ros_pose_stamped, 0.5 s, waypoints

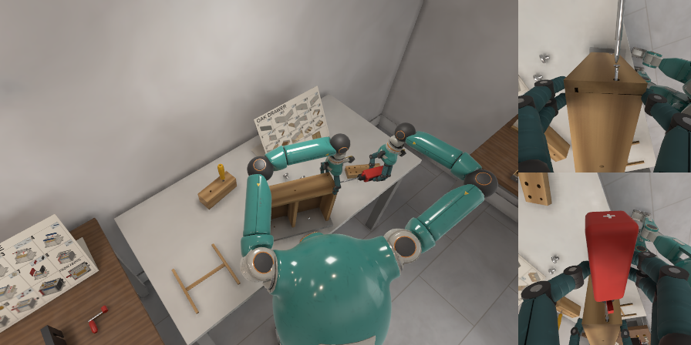R 432 -305 274, -4 25 -97, -98 -19 -1, 35, tips 0 -22 142, 12 30 147, -12 29 147. L 411 -108 279, 0 0 -100, -99 -13 0, 87, tips 0 53 146, 12 -51 146, -12 -52 147. Base. Camera -337 269 1403, 60 -7 -80, -13 -99 -2
right_pose: {position: {x: 0.4321, y: -0.3055, z: 0.2741}, orientation: {x: -0.766, y: 0.630, z: 0.096, w: 0.087}}
right_gripper: {position: 0.0346}
right_thumb: {thumb_x: 0.0000, thumb_y: -0.0223, thumb_z: 0.1424}
right_index: {index_x: 0.0115, index_y: 0.0295, index_z: 0.1474}
right_middle: {middle_x: -0.0115, middle_y: 0.0293, middle_z: 0.1474}
left_pose: {position: {x: 0.4107, y: -0.1076, z: 0.2794}, orientation: {x: 0.753, y: -0.658, z: 0.001, w: 0.000}}
left_gripper: {position: 0.0875}
left_thumb: {thumb_x: 0.0000, thumb_y: 0.0530, thumb_z: 0.1455}
left_index: {index_x: 0.0115, index_y: -0.0515, index_z: 0.1465}
left_middle: {middle_x: -0.0115, middle_y: -0.0518, middle_z: 0.1466}
base: {forward: 0.0000, left: 0.0000, turn_left: 0.000}

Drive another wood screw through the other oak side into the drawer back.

right_pose: {position: {x: 0.4308, y: -0.3002, z: 0.2751}, orientation: {x: -0.766, y: 0.630, z: 0.096, w: 0.087}}
right_gripper: {position: 0.0197}
right_thumb: {thumb_x: 0.0000, thumb_y: 0.0157, thumb_z: 0.1204}
right_index: {index_x: 0.0115, index_y: -0.0102, index_z: 0.1299}
right_middle: {middle_x: -0.0115, middle_y: -0.0104, middle_z: 0.1298}
left_pose: {position: {x: 0.4106, y: -0.1075, z: 0.2792}, orientation: {x: 0.754, y: -0.657, z: 0.001, w: 0.000}}
left_gripper: {position: 0.0729}
left_thumb: {thumb_x: 0.0000, thumb_y: 0.0019, thumb_z: 0.1322}
left_index: {index_x: 0.0115, index_y: -0.0091, index_z: 0.1386}
left_middle: {middle_x: -0.0115, middle_y: -0.0086, middle_z: 0.1387}
base: {forward: 0.0001, left: 0.0001, turn_left: 0.000}
